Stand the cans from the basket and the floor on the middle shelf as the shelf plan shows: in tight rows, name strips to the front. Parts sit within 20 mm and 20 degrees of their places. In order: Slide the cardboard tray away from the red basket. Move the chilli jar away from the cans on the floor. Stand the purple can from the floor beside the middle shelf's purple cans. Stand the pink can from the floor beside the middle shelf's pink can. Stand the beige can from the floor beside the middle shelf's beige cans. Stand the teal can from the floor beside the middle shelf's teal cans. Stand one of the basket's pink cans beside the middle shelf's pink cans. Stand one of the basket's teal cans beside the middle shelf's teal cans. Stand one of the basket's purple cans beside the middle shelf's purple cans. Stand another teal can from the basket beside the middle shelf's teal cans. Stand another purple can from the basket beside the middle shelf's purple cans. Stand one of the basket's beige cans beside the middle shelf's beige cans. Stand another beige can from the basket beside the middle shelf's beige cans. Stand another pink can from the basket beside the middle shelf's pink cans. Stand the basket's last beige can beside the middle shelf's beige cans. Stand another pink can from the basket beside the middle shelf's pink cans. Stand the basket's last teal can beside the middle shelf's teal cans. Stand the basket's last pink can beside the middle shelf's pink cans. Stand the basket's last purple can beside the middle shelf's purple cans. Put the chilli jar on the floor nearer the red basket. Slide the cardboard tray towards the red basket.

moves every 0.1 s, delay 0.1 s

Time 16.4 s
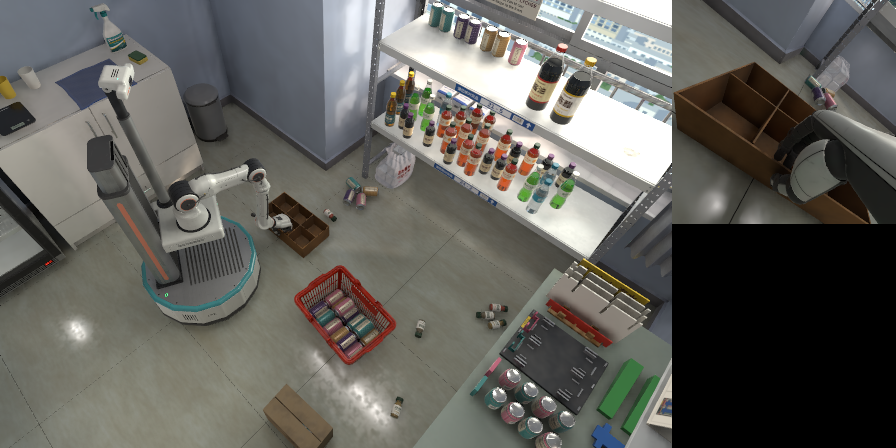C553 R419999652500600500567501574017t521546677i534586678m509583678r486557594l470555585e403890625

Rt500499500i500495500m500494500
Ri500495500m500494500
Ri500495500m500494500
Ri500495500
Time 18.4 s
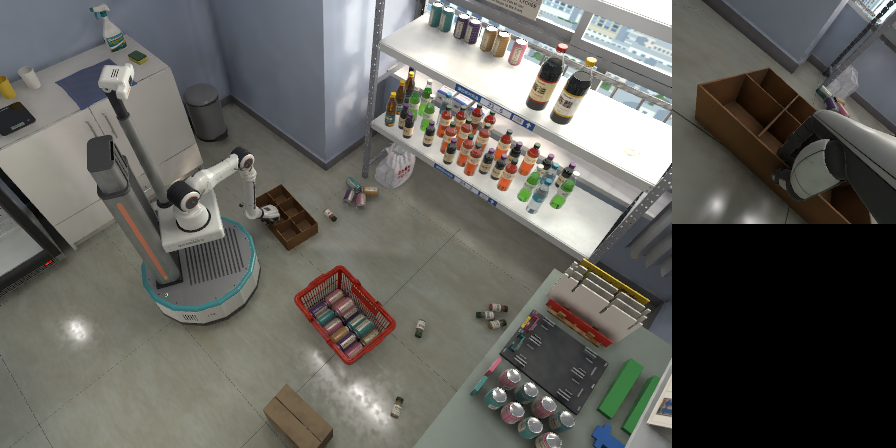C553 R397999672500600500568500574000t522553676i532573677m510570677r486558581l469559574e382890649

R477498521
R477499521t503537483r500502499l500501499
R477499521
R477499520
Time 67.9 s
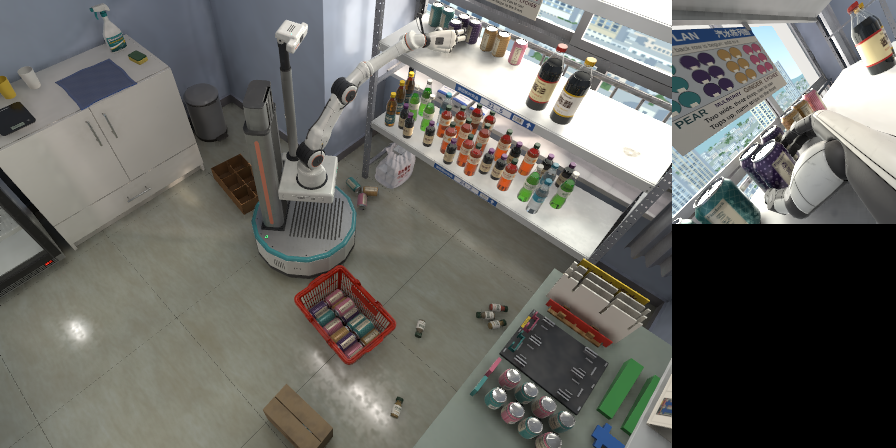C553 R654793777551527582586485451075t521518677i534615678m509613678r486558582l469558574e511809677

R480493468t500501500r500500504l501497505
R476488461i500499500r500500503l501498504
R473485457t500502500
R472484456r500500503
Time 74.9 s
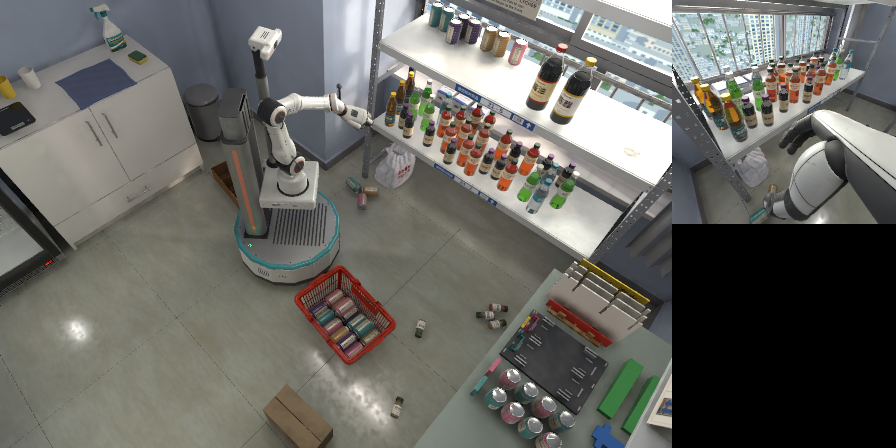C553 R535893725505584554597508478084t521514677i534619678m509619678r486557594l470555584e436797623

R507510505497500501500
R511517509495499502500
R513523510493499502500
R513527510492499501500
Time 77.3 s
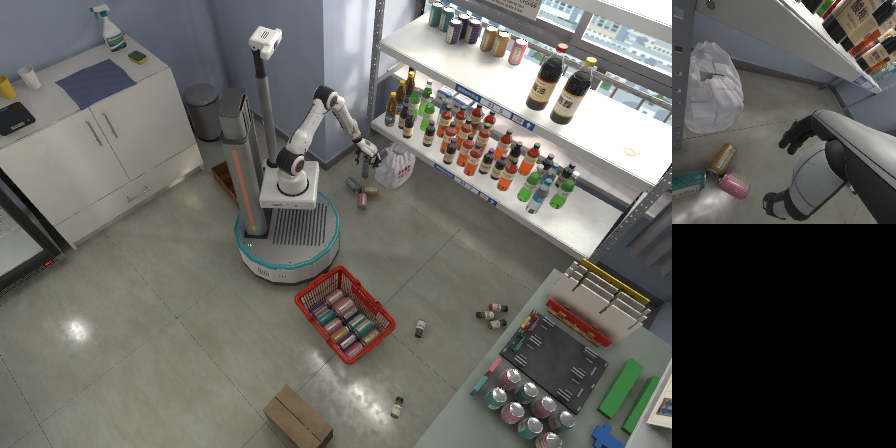C553 R553991732490598485599508488084t521514677i534619678m509619678r486557594l470555584e493836697

R498545496495498500500
R498545496496498500500
R498544496497498499500
R498544496497498499500
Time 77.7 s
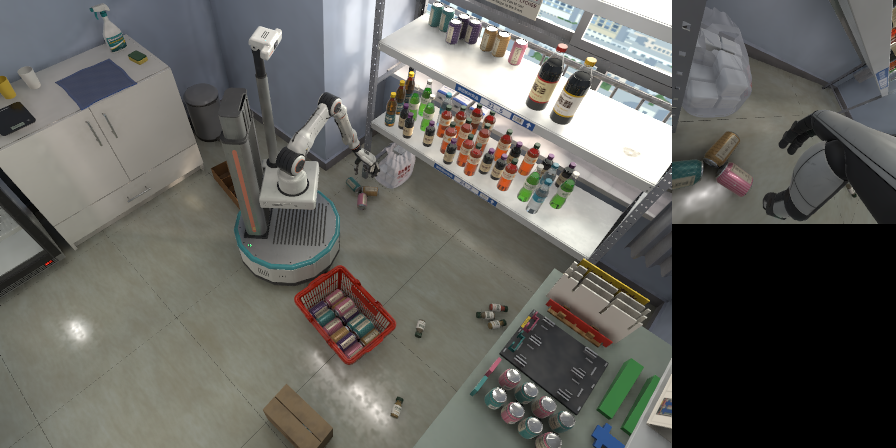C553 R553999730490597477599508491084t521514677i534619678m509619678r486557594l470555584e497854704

R498543497498499499500
R498542498499499499500
R499540499
R499539499
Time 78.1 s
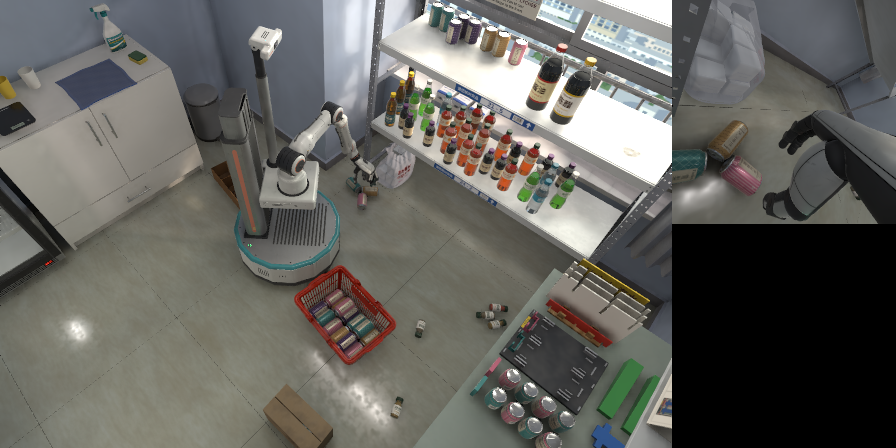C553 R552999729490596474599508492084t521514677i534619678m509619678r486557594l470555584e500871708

R499537500
R499529500
R499520500
R499509501
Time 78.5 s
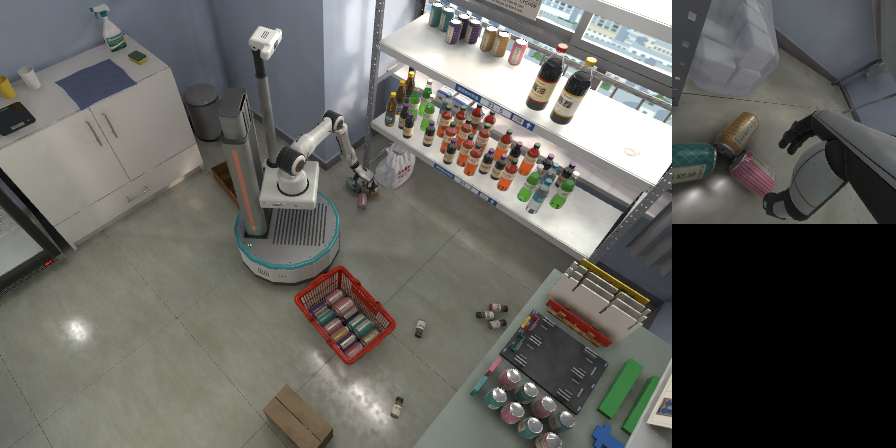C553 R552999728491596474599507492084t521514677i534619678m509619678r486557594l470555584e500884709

R500502501
hold
hold
hold
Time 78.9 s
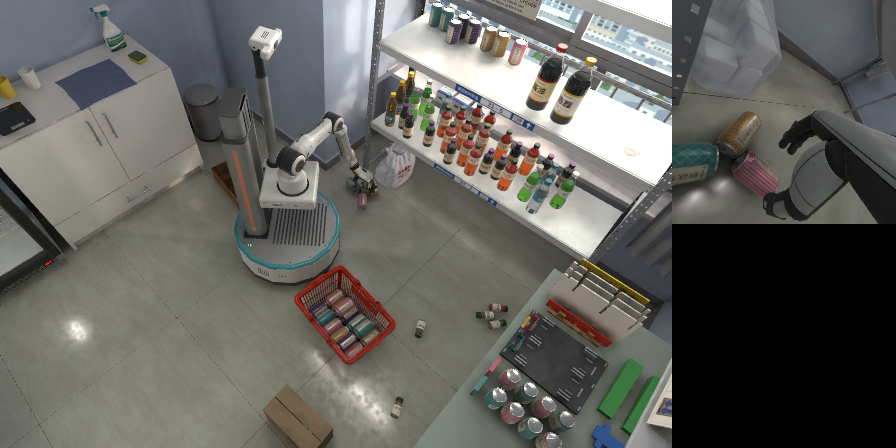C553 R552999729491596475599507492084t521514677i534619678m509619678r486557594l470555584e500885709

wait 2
R499499501
hold
R500499500
hold
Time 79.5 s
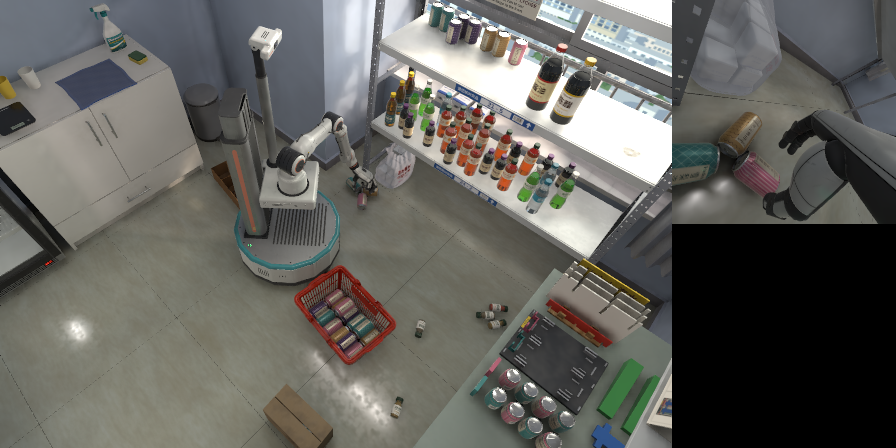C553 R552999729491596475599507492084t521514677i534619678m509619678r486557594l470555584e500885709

hold
R501508499
R502519499
R502527498
R503530498
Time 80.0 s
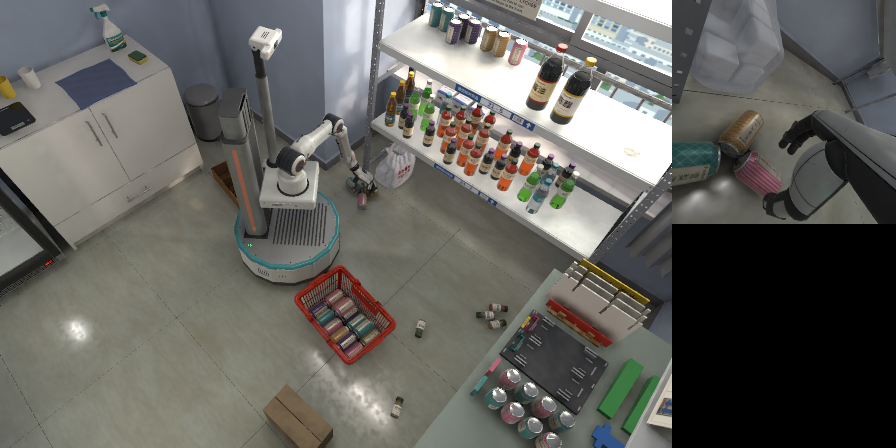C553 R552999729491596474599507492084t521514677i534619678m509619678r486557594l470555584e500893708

R502528498
R500524499
R499519500
R499516500
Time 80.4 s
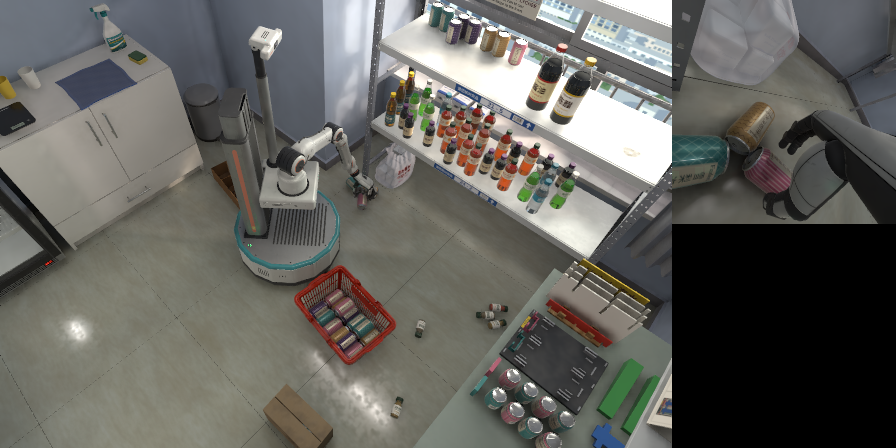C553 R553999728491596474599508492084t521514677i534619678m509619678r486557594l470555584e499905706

R499513500
R499511500t500504500i500498500m500497500
R499509501t500509500i500492500m500491500
R499508500t500513500i500488500m500488500
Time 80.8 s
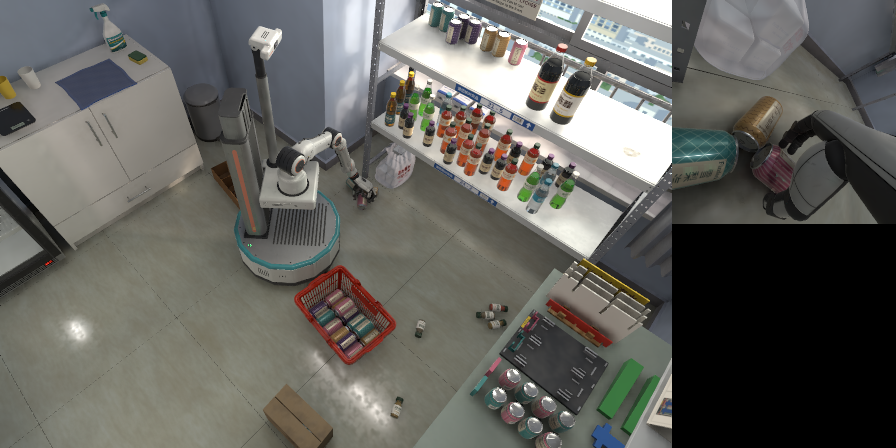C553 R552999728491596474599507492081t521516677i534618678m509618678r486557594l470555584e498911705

R500504500t500511500i500488500m500488500
Rt500510500i500488500m500489500
Rt500497500i500499500m500500499
R500499501500500500500t501514498i499494499m500493498r500500498l501500499
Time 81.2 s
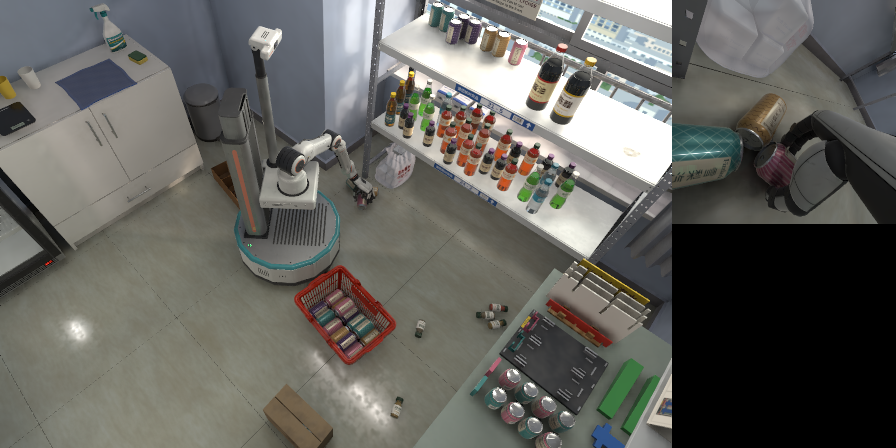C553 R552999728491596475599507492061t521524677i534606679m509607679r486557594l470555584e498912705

Rt503531493i498487497m500487495r500500496l501501496
Rt504544488i498480495m499480493r500500496
Rt504542489m499480494r500500496l501501496
Rt503543488i498478495m499477493r500500496l501501496
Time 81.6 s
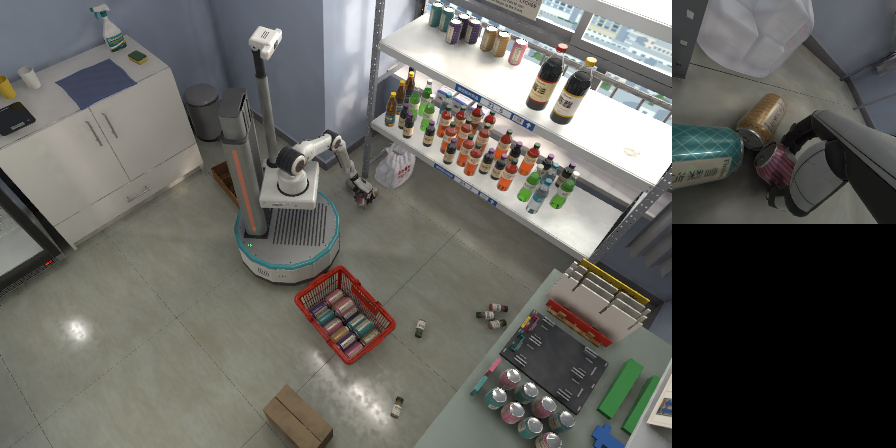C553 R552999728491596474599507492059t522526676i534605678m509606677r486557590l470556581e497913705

Rr500500496
Rr499501496l500501497
Rm499478494r499501496l500501497
hold
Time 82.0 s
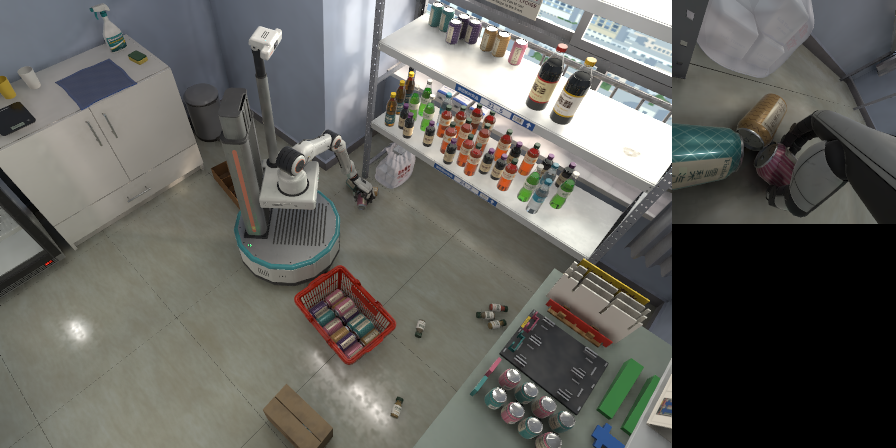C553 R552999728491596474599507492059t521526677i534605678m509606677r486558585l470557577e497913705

Rr500501496l500501497
hold
Rt503542489r500502498l500501498
hold
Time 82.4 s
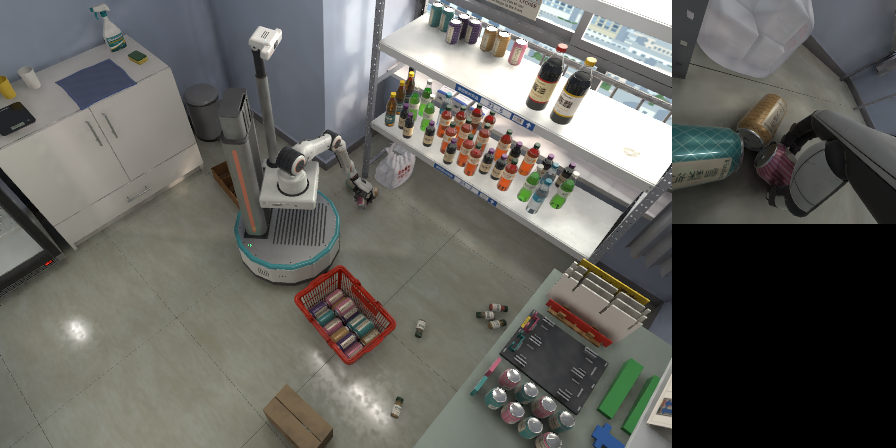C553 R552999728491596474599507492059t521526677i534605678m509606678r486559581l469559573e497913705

Rt503541489i498479496m500479494r499502499
hold
R501494500t503539490i498480496m500480494r499502499
R501487500
R501480500t502538490i498481496r500501499
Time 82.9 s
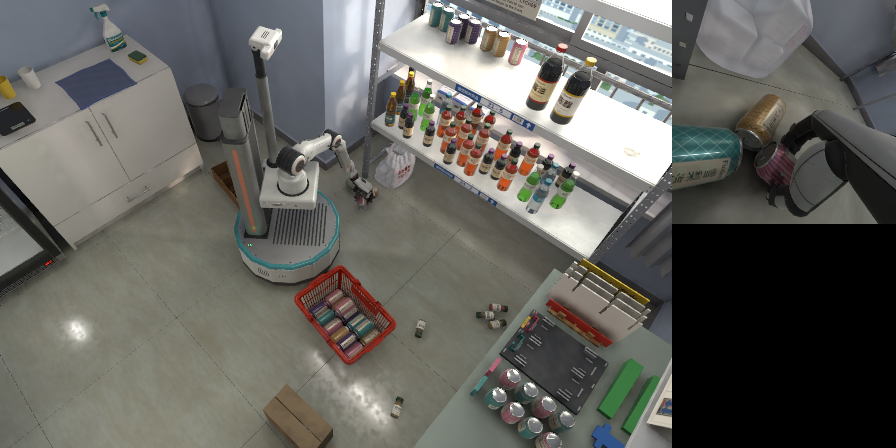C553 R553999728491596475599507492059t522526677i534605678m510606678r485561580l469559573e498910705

R501476500m499481494
R502468500t502537491
R502458500
R502449500
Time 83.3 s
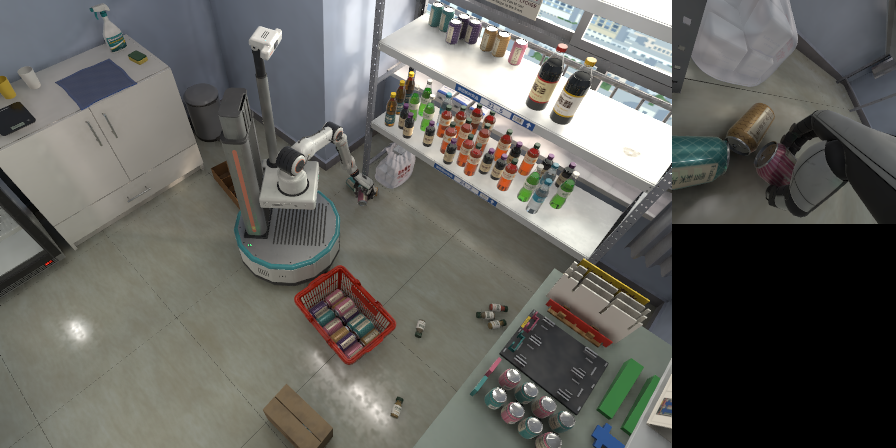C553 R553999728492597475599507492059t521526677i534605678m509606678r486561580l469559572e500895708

R502444500
R502444497
R502446493498501501500
R505452483498503501500
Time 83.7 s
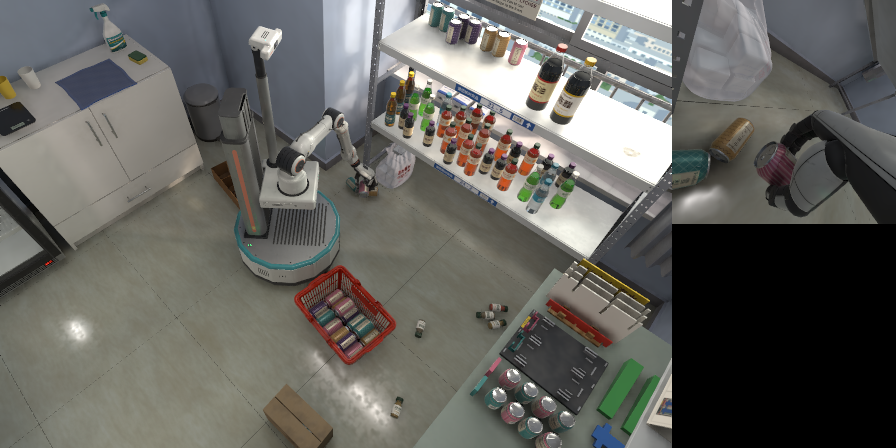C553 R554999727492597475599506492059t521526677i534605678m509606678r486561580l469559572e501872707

R511458470499506501500
R514464460500508501500
R517466457502509501500
R519466457504510499500
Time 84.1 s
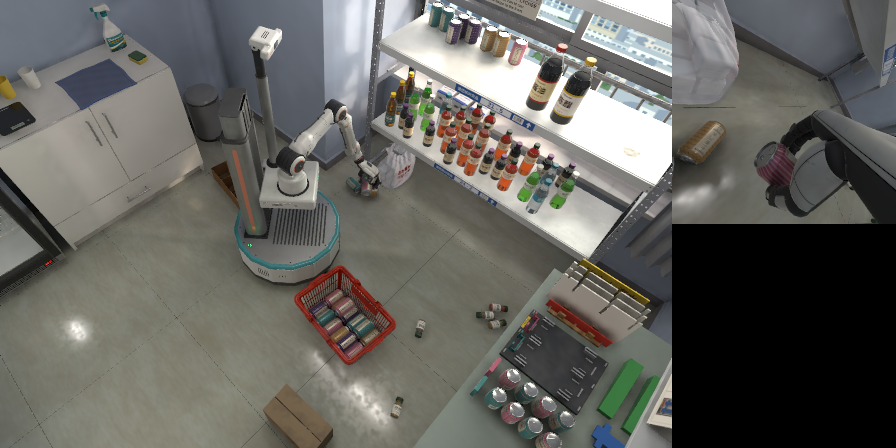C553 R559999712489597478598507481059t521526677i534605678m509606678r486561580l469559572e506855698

R520466457505510498500
R520466459506511497500
R521466462507511496500
R521467465508510496500
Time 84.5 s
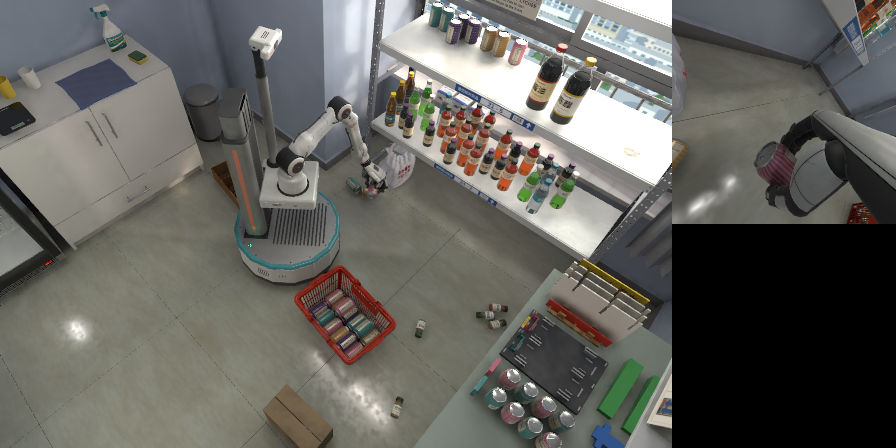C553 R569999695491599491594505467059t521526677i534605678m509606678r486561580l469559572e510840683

R520468468509510495500
R519467471509510495500
R519467474510509494500
R519466476511509494500
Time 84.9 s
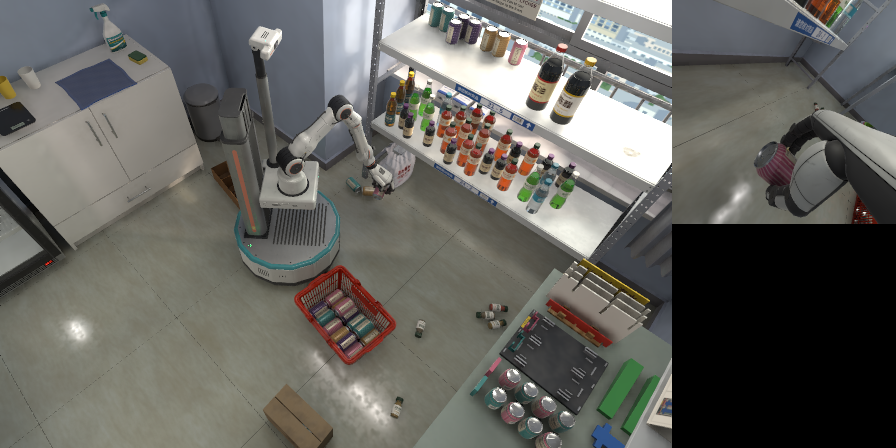C553 R578987683499600507589504454059t521526677i534605678m509606678r486561580l469559572e509828669

R518467477511509495500
R518465479511509494500
R518465480512508494500
R518463481512508494500
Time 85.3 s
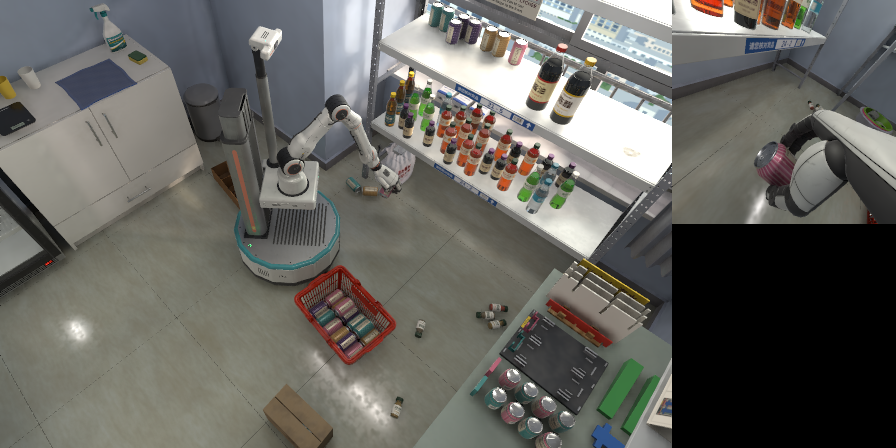C553 R587973675510596525583506444059t521526677i534605678m509606678r486561580l469559572e505819657

R516463482512508495500
R517459483512507495500
R516459483512507495500
R516457482512507495500
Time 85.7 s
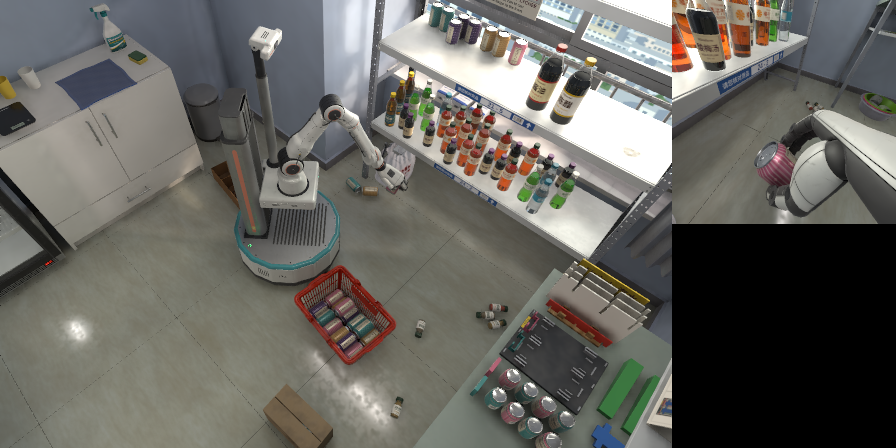C553 R595955668521589541577511437059t521526677i534605678m509606678r486561580l469559572e497811647

R514457482512507496500
R514454482511506496500
R513455482509506497500
R513455480508507497500
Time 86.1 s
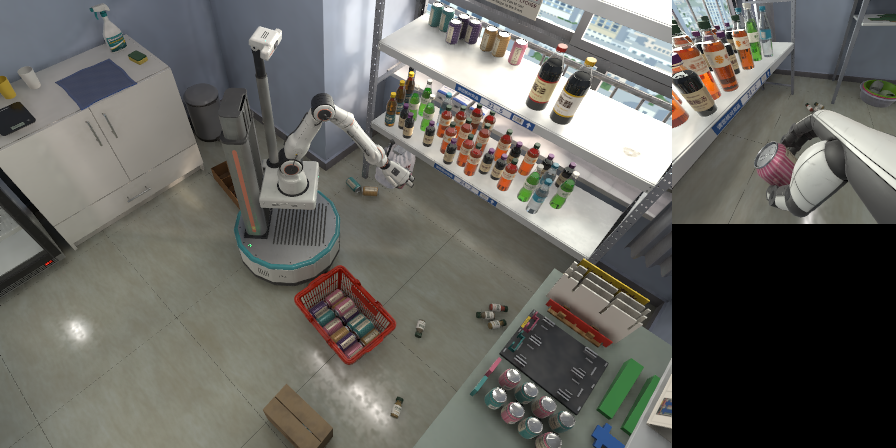C553 R601936661530580552571518432059t521526677i534605678m509606678r486561580l469559572e487804641

R512455479507507497500t504537491i498482496m499481495
R509463483506505498500
R505476489503503498500
R502487493501502499500
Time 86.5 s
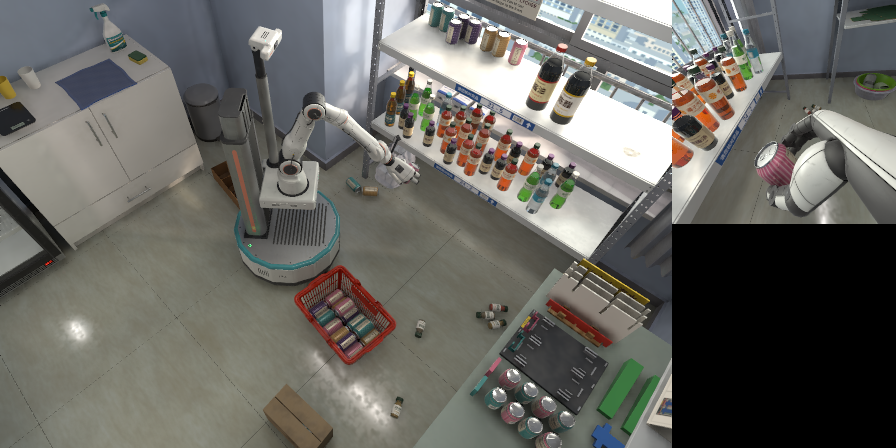C553 R606920654537574556566521428059t521526677i534605678m509606678r486561580l469559572e480801638

R502489495501501499500
R502488495501501499500
R501489494501502499500
R501489494
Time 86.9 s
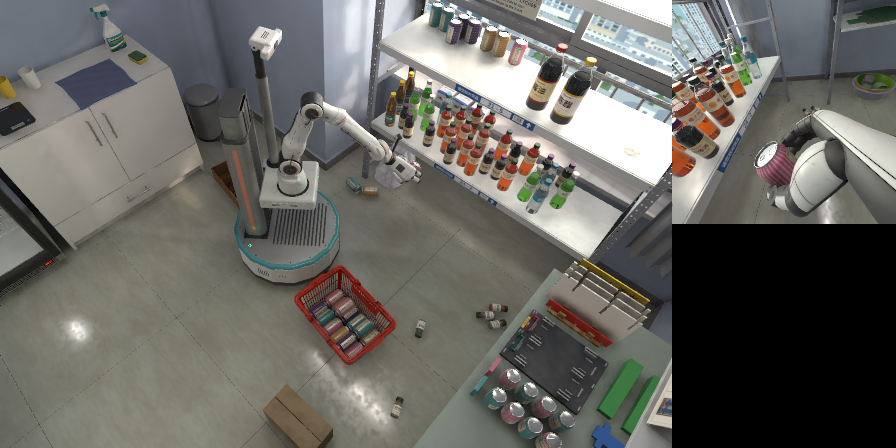C553 R607916652539573556565522427059t521526677i534605678m509606678r486561580l469559572e477800637

R502489494500502500500
R502488495500502500500
R502486494500503500500
R505472486501506499500
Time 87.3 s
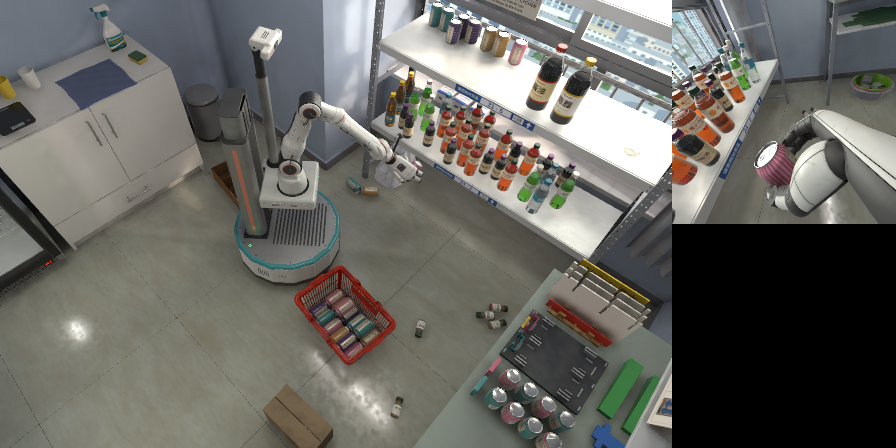C553 R608911650541571557564522426059t521526677i534605678m509606678r486561580l469559572e475799636

R508458478501508498500
R508450473500510497500
R509446470499511496500
R509443469499511494500
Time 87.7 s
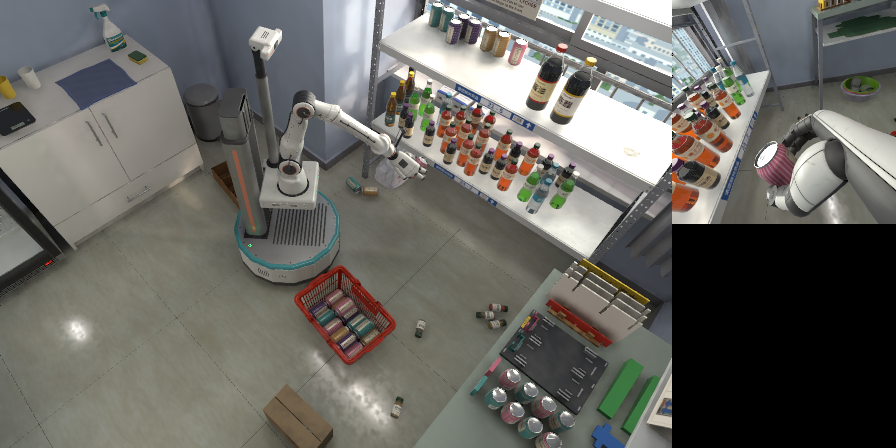C553 R612893640551569552555521419059t521526677i534605678m509606678r486561580l469559572e467797636

R507447472499510494500
R504452476499509494500
R504449476499509493500
R502451476499510493500t505537490
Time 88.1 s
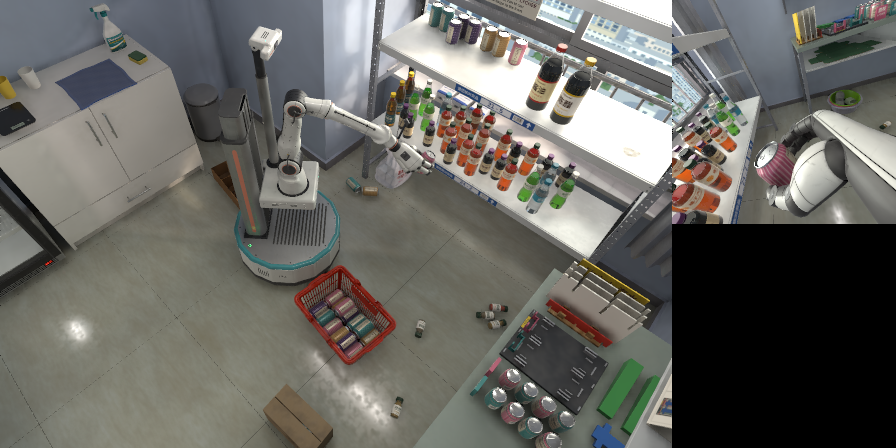C553 R615871628564564543544515412059t521526677i534605678m509606678r486561580l469559572e459796636

R501449476499510492500
R499449477499509491500
R498450478499509491500t505539490i498481496m499480494
R497450478499509491500
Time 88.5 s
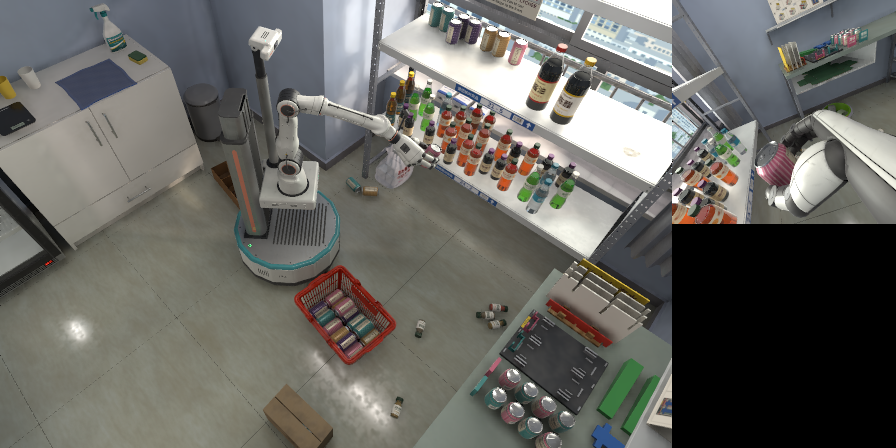C553 R616849617577556532533509406059t522526677i534605678m509606678r486561580l469559572e452795636

R495450479499509491500
R492450479499509490500
R490450480499508490500
R488451479499508490500
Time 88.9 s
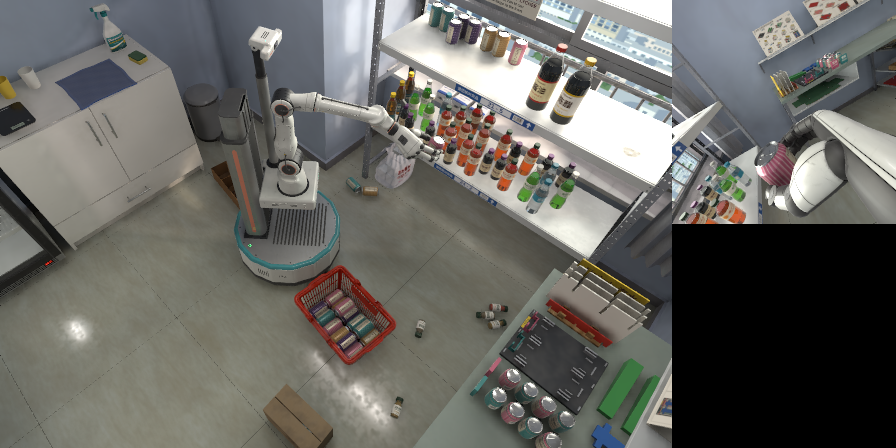C553 R613827607587545520521503402059t522526677i534605678m509606678r486561580l469559572e446795637

R487452479499509489500
R484454479500509489500
R483460481500508491500
R486471484499506493500
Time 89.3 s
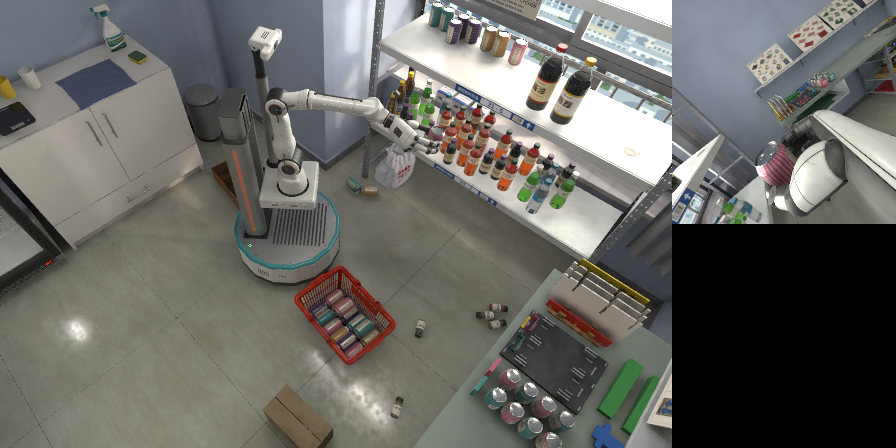C553 R607807597595531509509500400059t522526677i534605678m509606678r486561580l469559572e440796638

R490480488499504495500
R495491494500502497500
Rt503540490i498480496
hold
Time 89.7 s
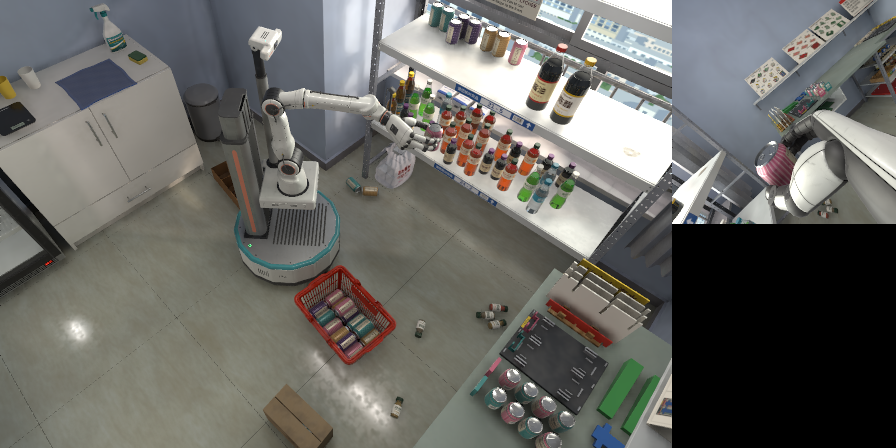C553 R605802594596527505506499400059t522526677i534605678m509606678r486561580l469559572e438796638

hold
hold
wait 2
R498500499
hold
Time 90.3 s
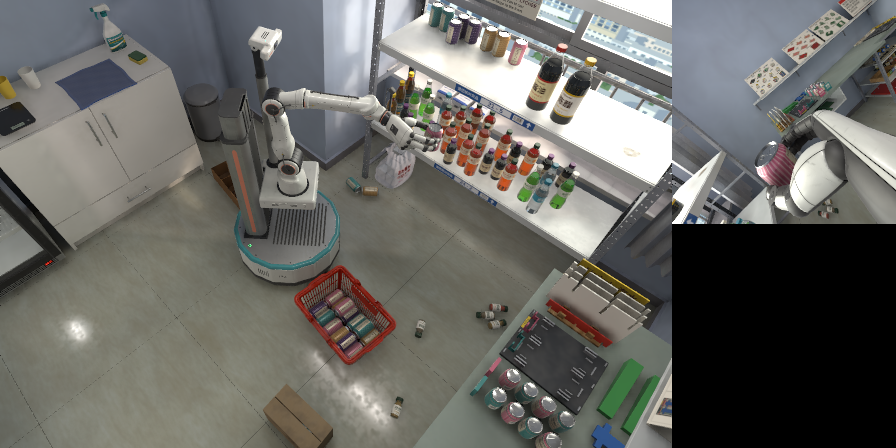C553 R605802594596527505506499400059t521526677i534605678m509606678r486561580l469559572e438796638

hold
hold
R499498500
R499495500e501496500
R499488500e501489500
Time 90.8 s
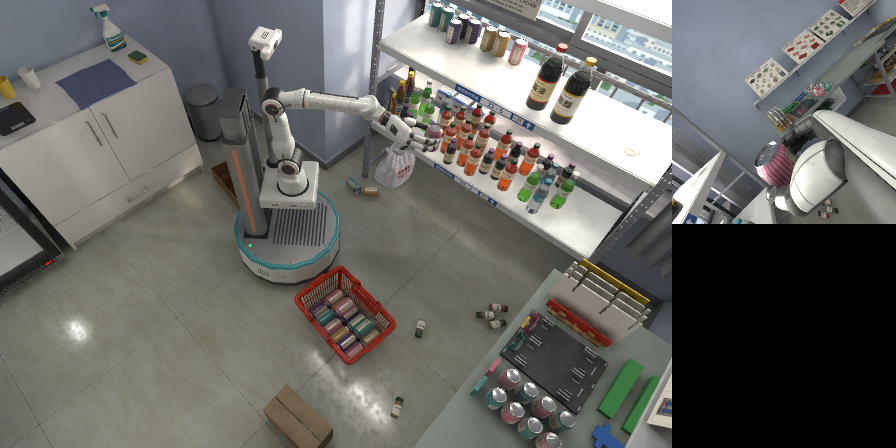C553 R605802594596527505505499400059t521526677i534605678m509606678r486561580l469559572e438795638

R499480500e501482500
R499475500e501479500
R499472500e501479500
R499475500e501479500
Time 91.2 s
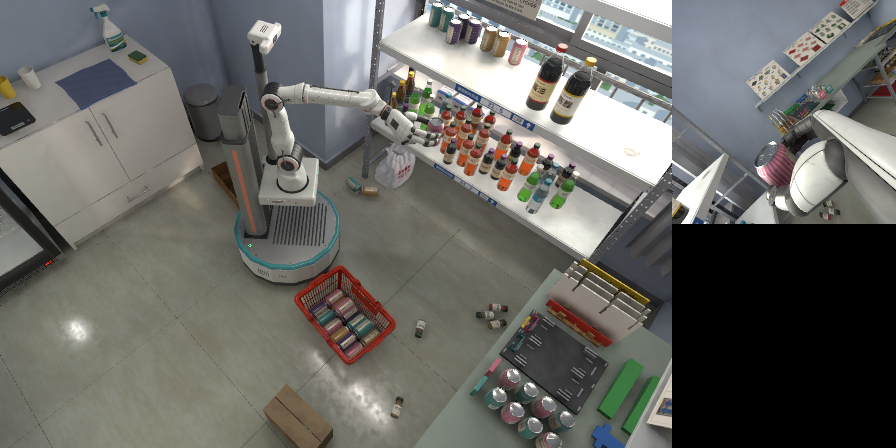C553 R605792594596527505505499400059t521526677i534605678m509606678r486561580l469559572e438787638

R499477500e500479500
R499480500e500480500
R499480500e500480500
R499479500e500479500
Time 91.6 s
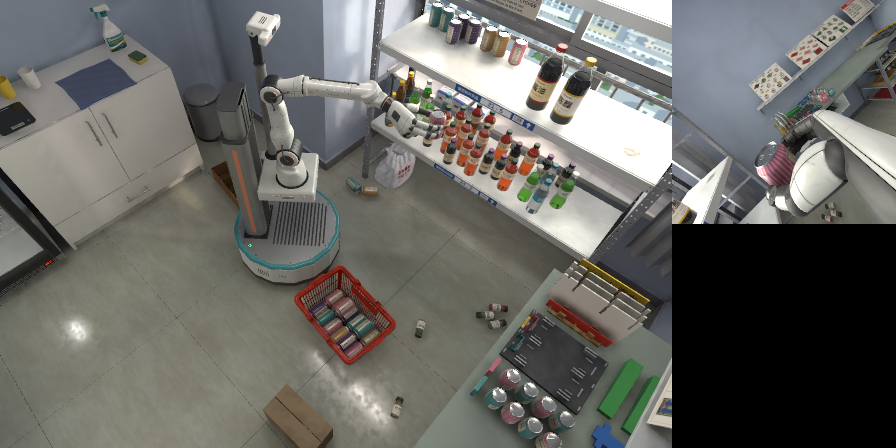C553 R605783594596527505506499400059t521526677i534605678m509606678r486561580l469559572e438778638

R499478500e500479500
R499481500e500479500
R499488499e500483500
hold
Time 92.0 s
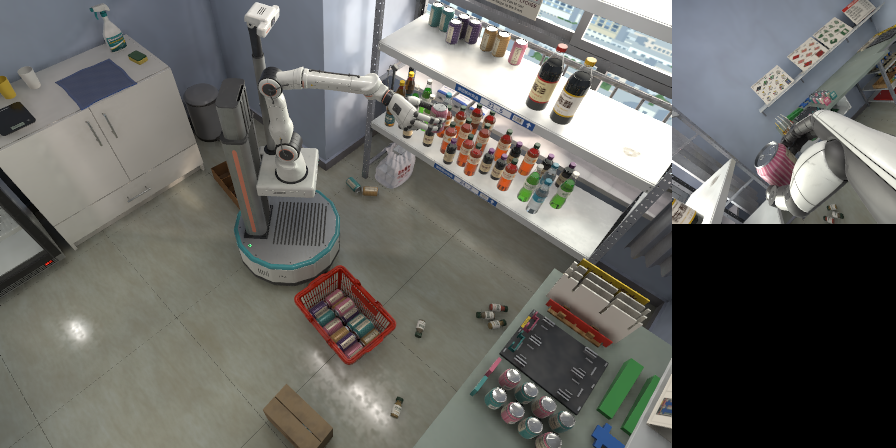C553 R605775594596527505506499400059t521526677i534605678m509606678r486561580l469559572e438769638

R499499500
hold
hold
hold
B502501501
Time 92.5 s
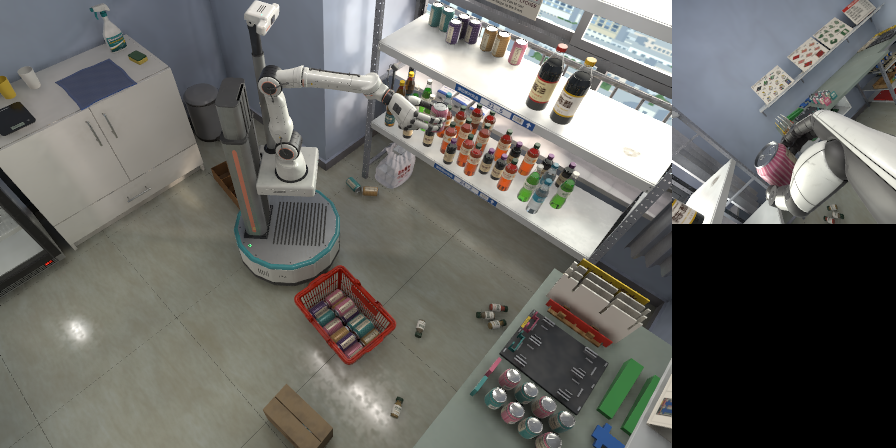C553 R605776594596527505506499400059t521526677i534605678m509606678r486561580l469559572e438769638

B512506507
B525513515
B537520521
B544524525
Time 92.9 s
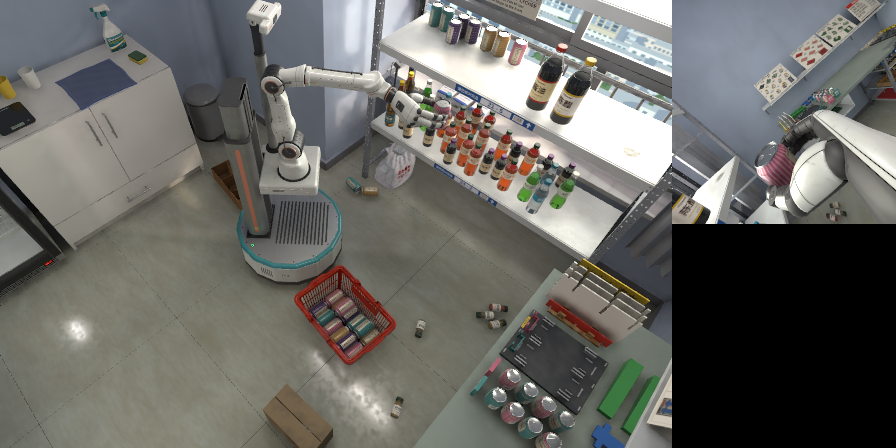C553 R613775602596526508509499400059t521526677i534605678m509606678r486561580l469559572e447769643

B545524526
R500498500500501500500 B539521523
B530516518
B516508510
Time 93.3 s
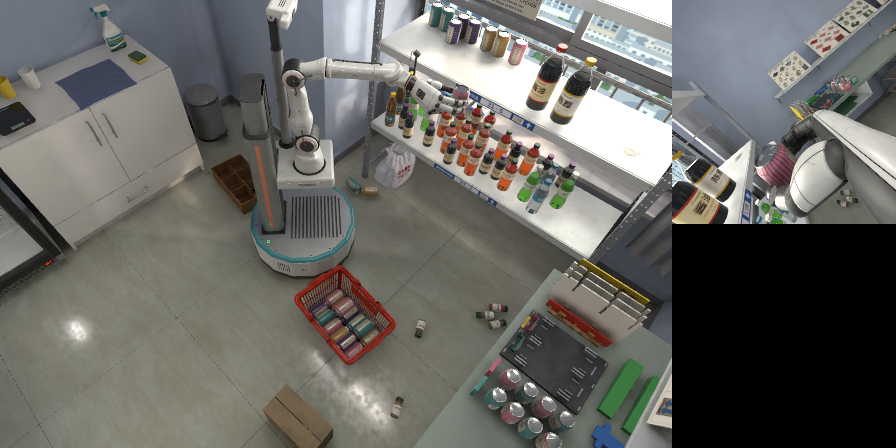C553 R635776625595527515515499401059t521526677i534605678m509606678r486561580l469559572e465769652

B509504506
Rt504539490 B516506509
B531511517
B543515524
